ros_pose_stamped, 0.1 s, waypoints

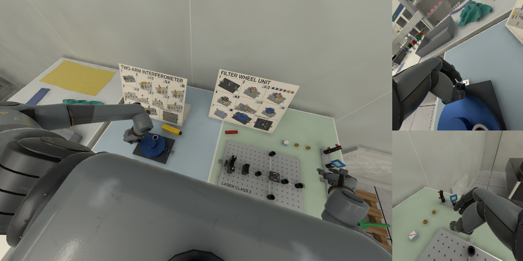R 378 -492 162, 63 11 -77, 16 -99 0, 29, tips 17 24 124, 26 69 125, 6 70 124, -13 41 67. L 309 430 58, 1 0 -100, 36 -93 1, 23, tips 17 -26 123, 25 -65 124, 6 -66 124, -14 -43 56. Base. Head 17 62. Camera 111 18 748, 45 14 -88, 29 -96 0
right_pose: {position: {x: 0.3780, y: -0.4919, z: 0.1624}, orientation: {x: -0.937, y: -0.076, z: -0.339, w: 0.029}}
right_gripper: {position: 0.0289}
right_thumb: {thumb_x: 0.0170, thumb_y: 0.0241, thumb_z: 0.1237}
right_index: {index_x: 0.0255, index_y: 0.0692, index_z: 0.1247}
right_middle: {middle_x: 0.0056, middle_y: 0.0698, middle_z: 0.1240}
right_ring: {ring_x: -0.0131, ring_y: 0.0407, ring_z: 0.0665}
left_pose: {position: {x: 0.3090, y: 0.4301, z: 0.0582}, orientation: {x: 0.983, y: 0.181, z: 0.007, w: 0.002}}
left_gripper: {position: 0.0231}
left_thumb: {thumb_x: 0.0166, thumb_y: -0.0260, thumb_z: 0.1233}
left_index: {index_x: 0.0252, index_y: -0.0651, index_z: 0.1243}
left_middle: {middle_x: 0.0056, middle_y: -0.0660, middle_z: 0.1240}
left_ring: {ring_x: -0.0135, ring_y: -0.0426, ring_z: 0.0560}
base: {forward: 0.0000, left: 0.0000, turn_left: 0.000}
head: {pan: 0.295, tilt: 1.084}

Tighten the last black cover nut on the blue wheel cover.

right_pose: {position: {x: 0.3779, y: -0.4909, z: 0.1626}, orientation: {x: -0.937, y: -0.079, z: -0.339, w: 0.027}}
right_gripper: {position: 0.0290}
right_thumb: {thumb_x: 0.0168, thumb_y: 0.0234, thumb_z: 0.1234}
right_index: {index_x: 0.0255, index_y: 0.0691, index_z: 0.1245}
right_middle: {middle_x: 0.0056, middle_y: 0.0707, middle_z: 0.1243}
right_ring: {ring_x: -0.0135, ring_y: 0.0406, ring_z: 0.0658}
left_pose: {position: {x: 0.3087, y: 0.4311, z: 0.0581}, orientation: {x: 0.905, y: 0.425, z: 0.003, w: 0.001}}
left_gripper: {position: 0.0235}
left_thumb: {thumb_x: 0.0166, thumb_y: -0.0270, thumb_z: 0.1233}
left_index: {index_x: 0.0251, index_y: -0.0666, index_z: 0.1243}
left_middle: {middle_x: 0.0056, middle_y: -0.0664, middle_z: 0.1240}
left_ring: {ring_x: -0.0136, ring_y: -0.0416, ring_z: 0.0610}
head: {pan: 0.305, tilt: 1.081}
